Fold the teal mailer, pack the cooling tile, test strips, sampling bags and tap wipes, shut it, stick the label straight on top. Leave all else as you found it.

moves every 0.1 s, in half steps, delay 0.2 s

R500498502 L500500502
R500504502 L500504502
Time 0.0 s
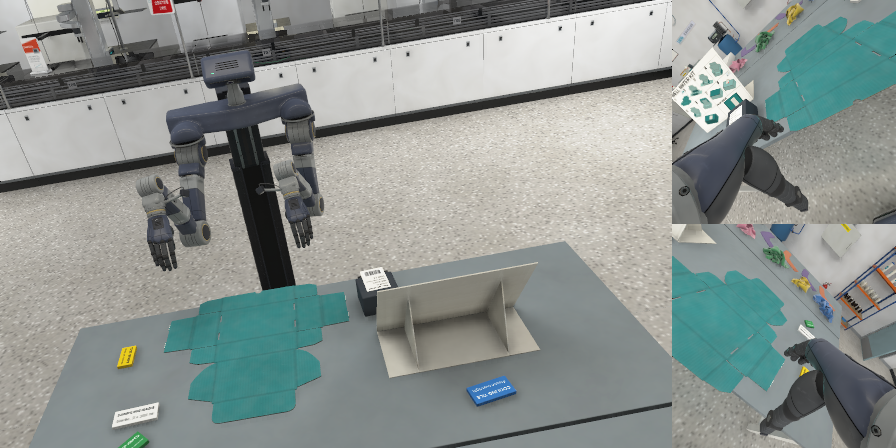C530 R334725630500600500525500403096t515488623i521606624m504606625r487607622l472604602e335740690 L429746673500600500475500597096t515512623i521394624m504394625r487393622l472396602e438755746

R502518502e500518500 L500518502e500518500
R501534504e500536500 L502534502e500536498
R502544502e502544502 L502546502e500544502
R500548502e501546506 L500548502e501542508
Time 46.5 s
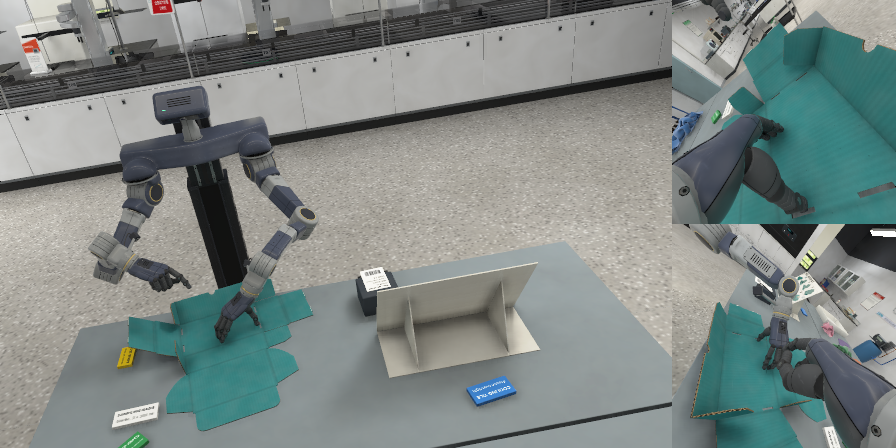C530 R336737598520598495595479479000t533578595i528610621m505540564r490538559l478537554e268742650 L382776592497600497592504540096t514513622i521394624m503393625r487393622l472396602e436732672

hold
Lm503503502
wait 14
Lm502504502
hold
hold
hold
hold
hold
Lm503504502
Rt499495506i499500500m500499503
Rt497476522i497499502m500499520r500495508l500499502
Rt491442532i494497503m499523551r499504539l501497524
Rt487430523i494496502m499554555r497536561l498517549
Rt486437507m499564537r498564551l493556547
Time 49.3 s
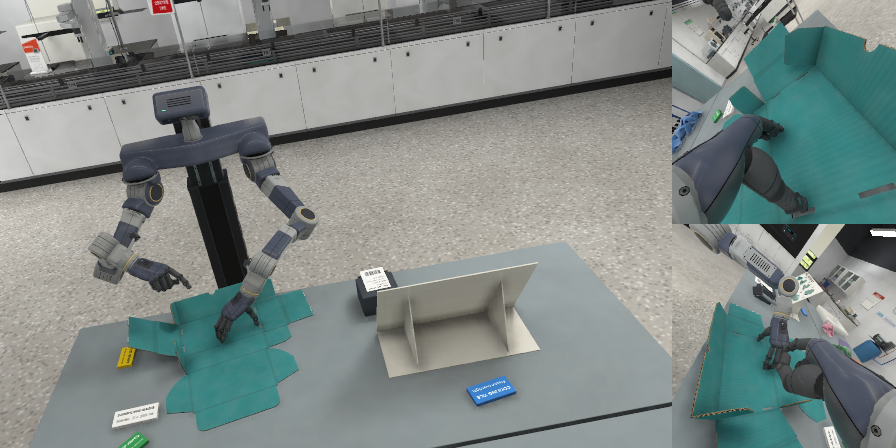C530 R336737598520598495595479479000t532564609i526610622m505538577r490534564l478536556e268742651 L382776592497600496591504541096t515513622i521394624m504393625r487393622l472396602e436732672

Rt490462497m499545511r498565522l491566523 Lm502504502
Rt494481496m500521500l497545500
Rm500507499r500515497l500519493
Rt499497499l501508496
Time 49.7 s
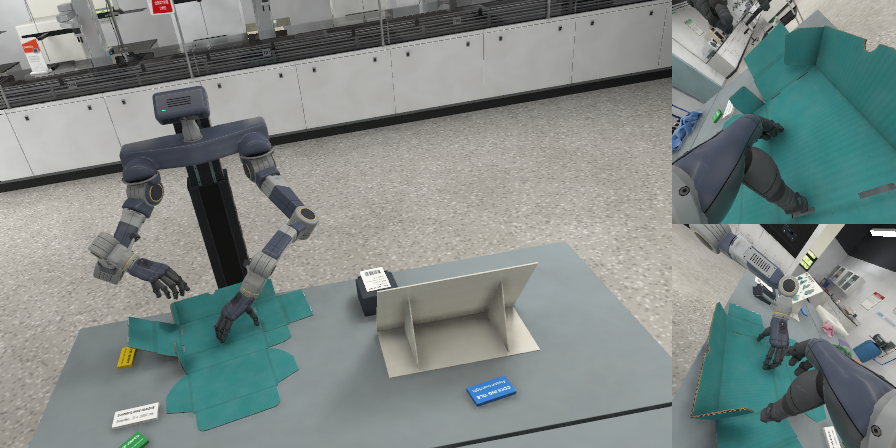C530 R336737598520598495595479479096t517492625i521606624m504602626r487599624l471592608e268742651 L382776592497600496591504541096t515513622i521394624m504393625r487393622l472396602e436732672

R506494487501496506500 L495512511e499488492
R519480460502488516500l500502499 L499470512
R538480452502482520500 L508434517506498497500m502505502
R553500474502484518500 L521414529502492498500t498501501m499499500
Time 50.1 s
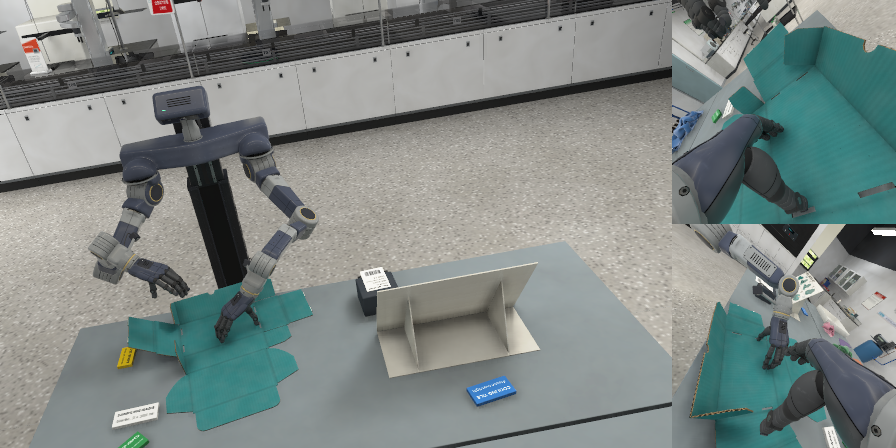C530 R337736595517599497597483481096t515488623i521606624m504606625r488606621l472605602e270736645 L382775593498600498592502540096t517510622i521394624m505394626r487393622l472396602e437730672

R564526500500488514500 L533420548500484500500t497503501m498497499
R568546518499490510500e535500490 L539432563498478504500t497503500m498497498e558496551
R566562524499492508500 L540444571497476506500
R552572518499496506500 L539454575500476504500
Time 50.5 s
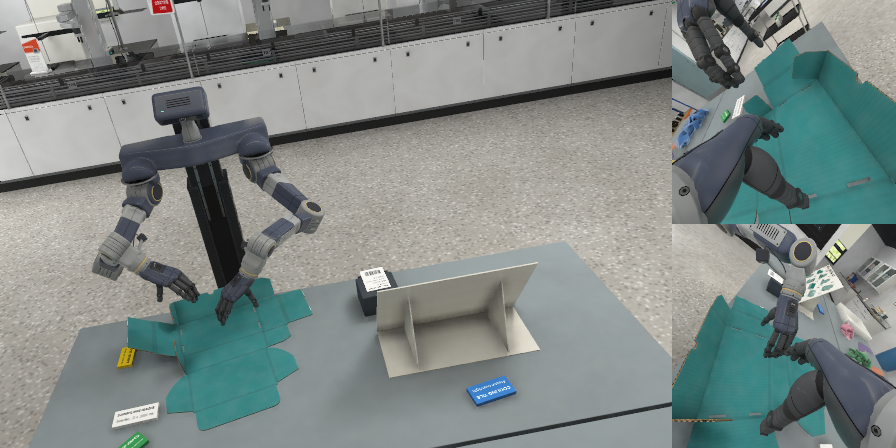C530 R349738590504600500600496492096t515488623i521606624m504606625r488607621l472604602e279730638 L387758600498600499588502548096t516512623i521394624m505395626r487393622l472396602e448727679

R535580512500498504500 L537466581500478504500
R517590508 L534482587498480504500
R507596505 L531494592498482504500e530528586
R504596504 L529504596500484502500e521530591
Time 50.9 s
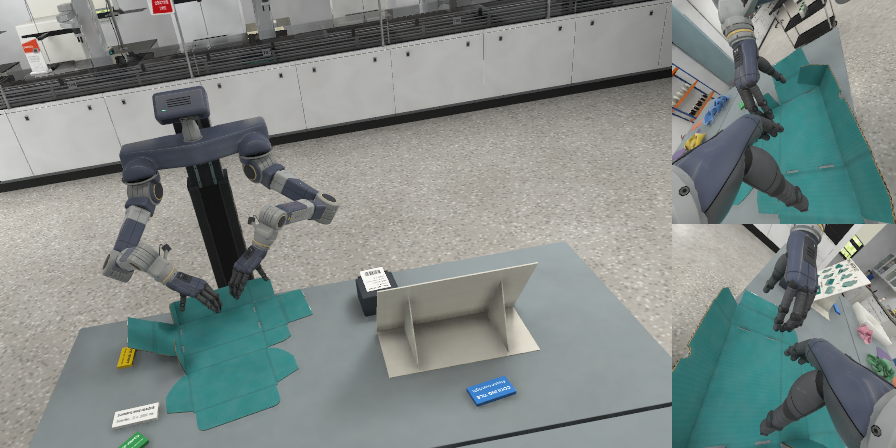C530 R359755593500600500600500496096t515488623i521606624m504606625r488607621l472604602e283737641 L396749617495600496577507563096t515512623i521394624m504394625r487393622l472396602e458732696

R504584504 L527510598500486502500e509536598
R500558502 L527510598500484502500
R500542502 L527510598500484502500
R498550502 L529510598500484502500
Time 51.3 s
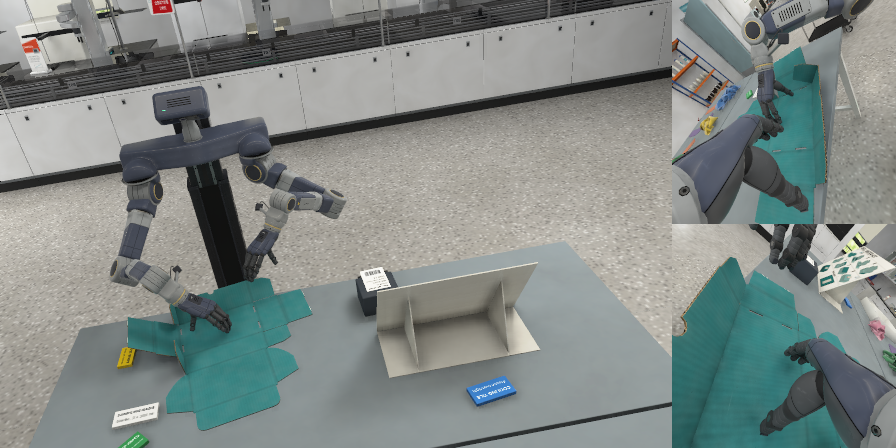C530 R360775594500600500600500496096t515488623i521606624m504607625r488607621l472604602e284745647 L403749638494600493568509572096t515512623i521394624m504394625r487393622l472396602e461740719

R496558502 L523510575500488502500
R494558501m499501502 L510508531
Rt501504501 L502506500
R492558501t502505502
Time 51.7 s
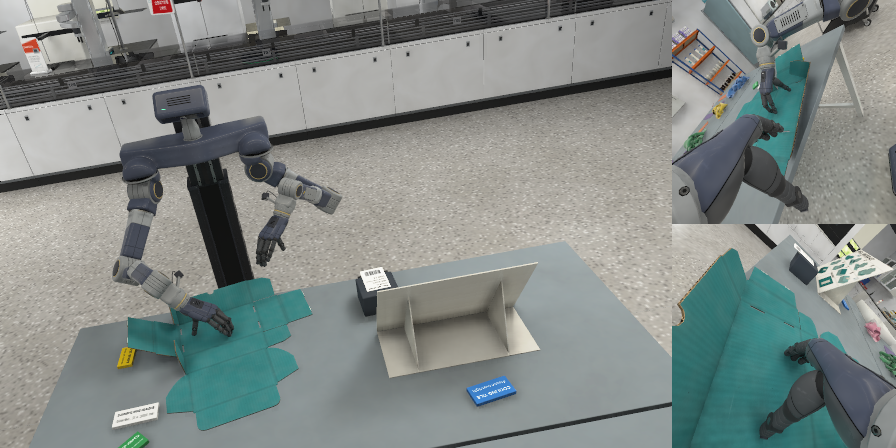C530 R361776594503600497600497495096t514485622i521606624m504605623r488607621l472604602e284746648 L408751658493599490560512579096t515512623i521394624m504394625r487393622l472396602e455748738

Rt502506502m499502503
Rt502507502m498503503
Rt502507502
Rt503508503m498503504 L501502490
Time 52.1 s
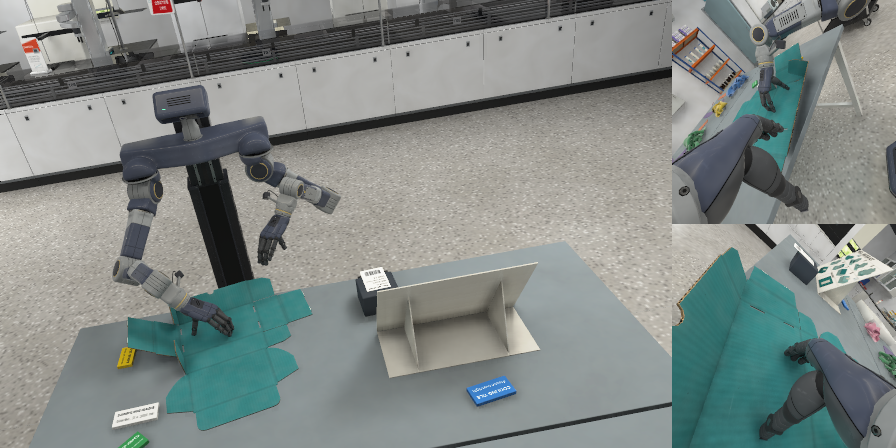C530 R361776594503600497600497495096t514484622i521606624m505605624r488607621l472604602e284746648 L408751658493599491560511579096t515512623i521394624m504394625r487393622l472396602e455748737

Rt503509503 L502504486
Rm498503503 L502504486
Rt503509503
Rm498503502
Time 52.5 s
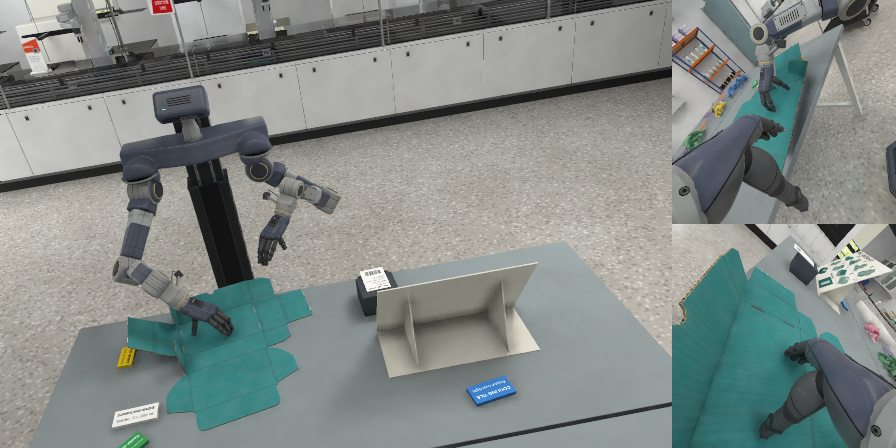C530 R361775594504600496600496496096t514486622i521606624m505606625r488607621l472604602e284746648 L408751657493599491560511579096t515512623i521394624m504394625r487393622l472396602e455747737

Rt503509503
Rt503509503
Lt507496502i500497499m500499500
Rt503509503 Lt537473501i501491496m500490499r500496499
Lt557443487i503475486m500476494r498487495l497496497
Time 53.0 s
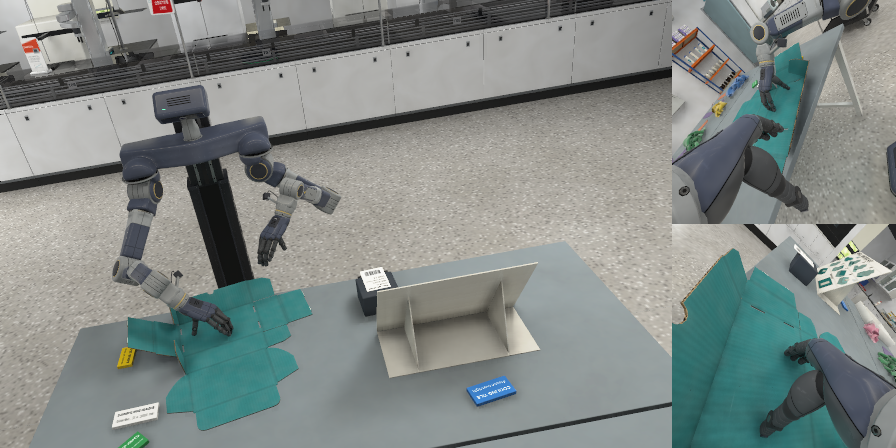C530 R360776594504600496600496496096t515487623i521606624m505606625r488607621l472604602e284746648 L408751657493599491560511579096t515512623i521394624m504394625r487393622l472396602e455747737

Rm497503502 Lt549418467i505470479m500464484r496472485l494491493
Rt504510503 Lt510413453i505473478m500471484r496470480l490484486
Lt485440464i503484485m500483488l491484485
Li501495495m500492493l494492492
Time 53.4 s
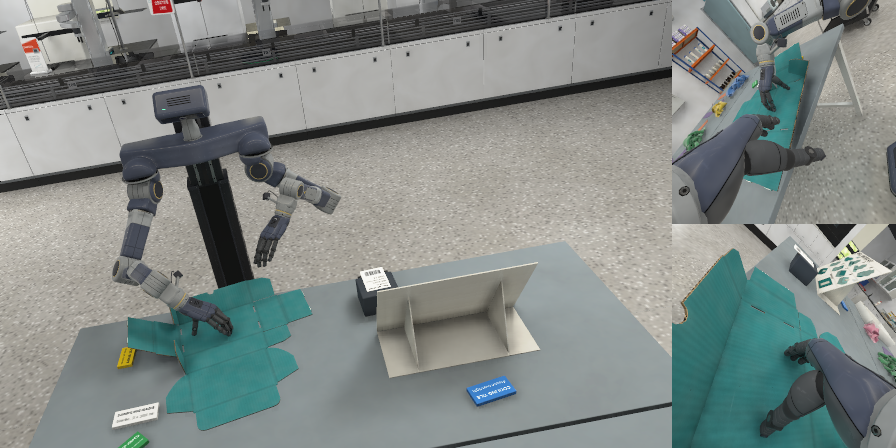C530 R360775594504600496600496496096t515487623i521606624m504606625r488607621l472604602e284746648 L408751657493599491560511579063t580443602i525368609m504363615r485372612l468391600e455747737

Lt489492496i501497497
Lt495503506i501509508m500527516r500511509l499502501
Rt504511503 Lt491510513i502515512m501583513r503557521l503526514
Lt483517516i502522516m501604472r506597494l512566505
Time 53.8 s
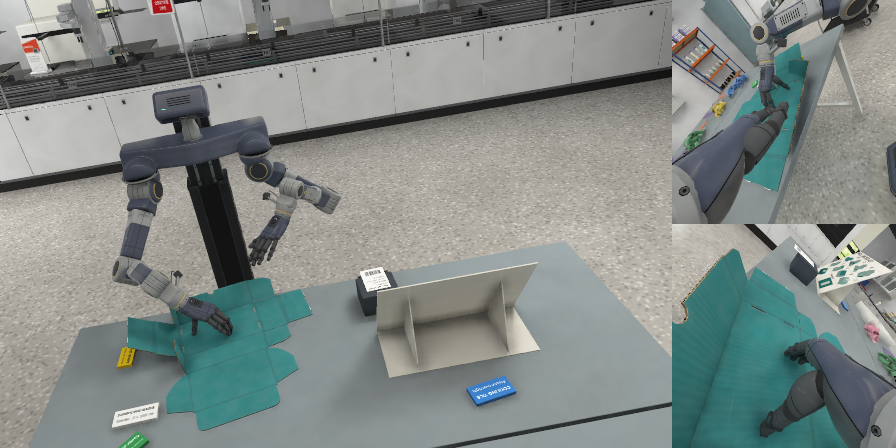C530 R360775594504600496600496496096t515487623i521606624m504607626r488607621l472604602e284746648 L408751657493599491560511579029t560400576i527359601m504351606r483358601l461382591e455747737

Lt479516511i502517511m501574444r506586451l516577471
Rm497503501 Lt482510504r504544440l511550452
Lt491505502i500510505
Rt504512503 Lt497503501i499507503m500500493l503499483
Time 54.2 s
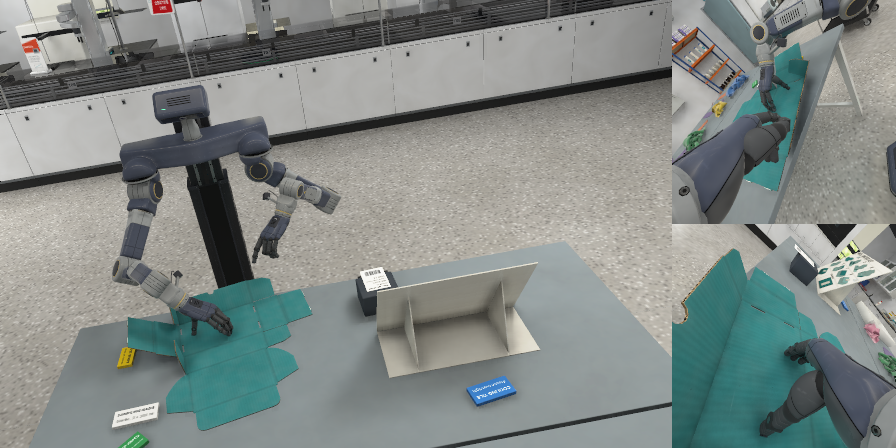C530 R360775594504600497600496496096t515487623i521606624m504607626r488607621l472604602e284746648 L408751657493599491560511579000t539417593i529382618m505460578r490462581l473460583e455747737

Lt500503502m500499495r500499497
Lt500503500l500499497
Rt504512504m496502502
hold
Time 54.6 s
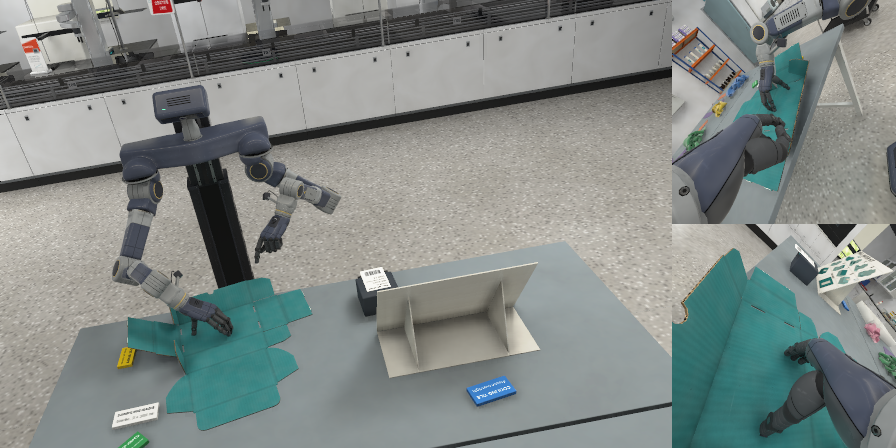C530 R360775594503600497600497496096t515487623i521606624m504607625r488607621l472604602e284746647 L408751657493599491560511579000t533421595i529390621m505460565r490462559l478463555e455747737

Rt505513504
hold
L498522500e490508517
L490558515502498500500e458534549
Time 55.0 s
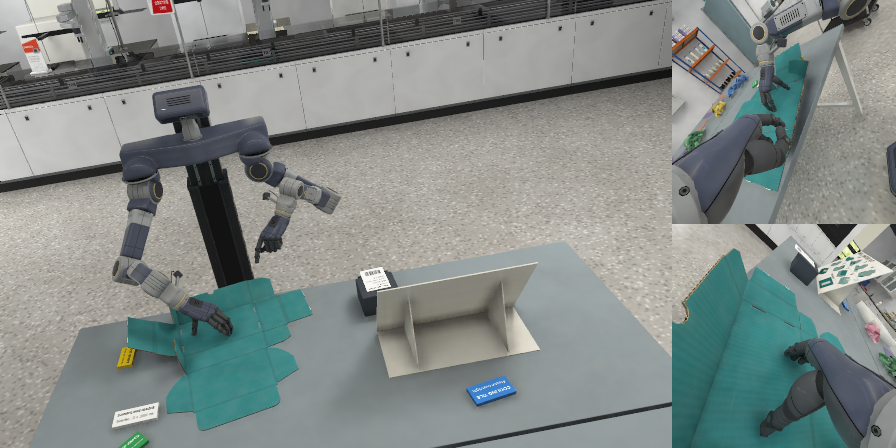C530 R360776594504600497600496496096t515487623i521606624m504607625r488607621l472604602e284746648 L408751657493599491560511579000t533422594i529390621m505460564r490462559l478462555e455747737

L488576515e439544557
L493568491
L503558472
Rm497501502 L506556468
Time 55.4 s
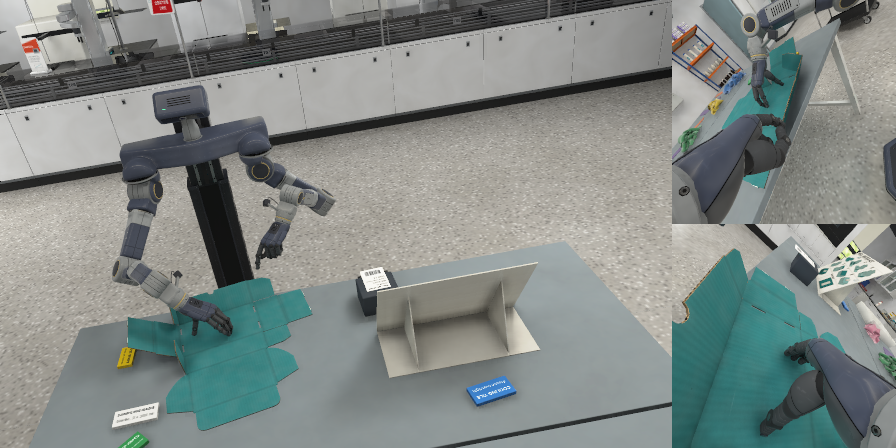C530 R360776594504600497600496496096t515488623i521606624m504607625r488607621l472604602e284746648 L406763660493599491560511579000t533422594i529390621m505460564r490462559l478462555e445755746

L514538465
L529504459
L532478449504500496500e557466446
L524462434513498491500e584438405
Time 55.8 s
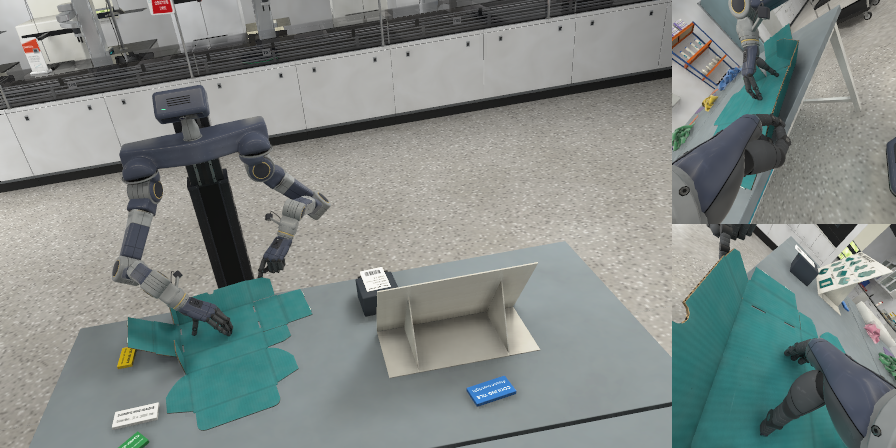C530 R360776594504600497600496496096t515488623i521606624m504607625r488607621l472604602e284746648 L408772654493599492560511579000t533422594i529390621m505460564r490462559l478462555e445756743

L507454422520498486500e578422368
Rt506513504 L481454419524500483500
Rm497501502 L458458429529500479500
L438466446529500479500i500497499
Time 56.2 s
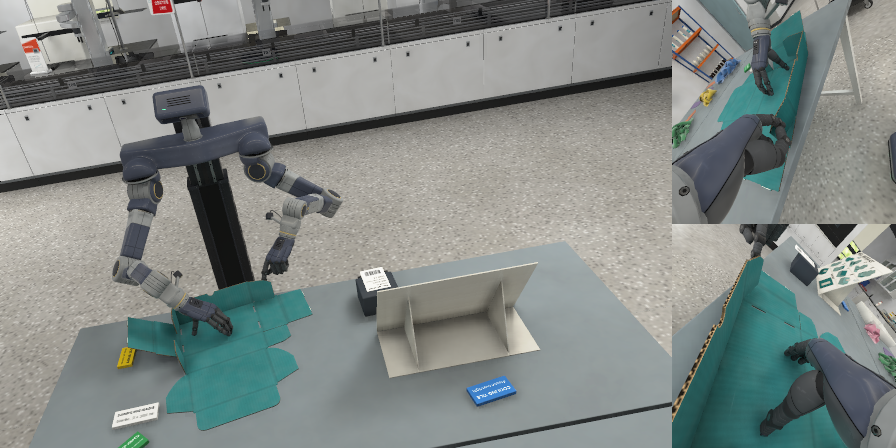C530 R360776594504600496600496496096t515488623i521606624m504607625r488607621l472604602e284746648 L412762641502600503560497580000t533422594i529392622m505460564r490462559l478462555e461739716

L423474467527500479500i501496499e477420368
L419486488529500479500e465424385
Rm496500501 L423500503526500481500i501496498e453448406
Rt505513503 L436516513520500484500i501497498e455478436
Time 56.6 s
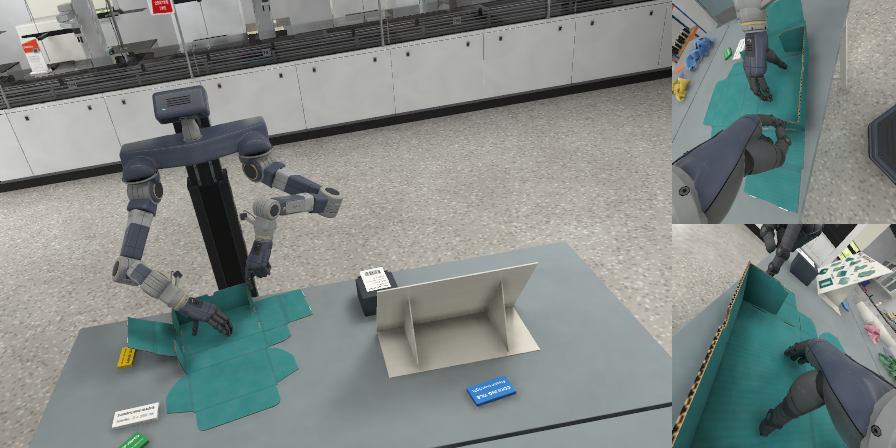C530 R360776594504600497600496496096t515488623i521606624m504607625r488607621l472604602e284746648 L398754633518595524557470576000t533422594i528391622m505460564r490462559l478462555e457721685

Rm496500502 L452524516515500490500e466496462
R498560502 L468528516e482508484
Re501508506 L480526512i501499500
L494514503
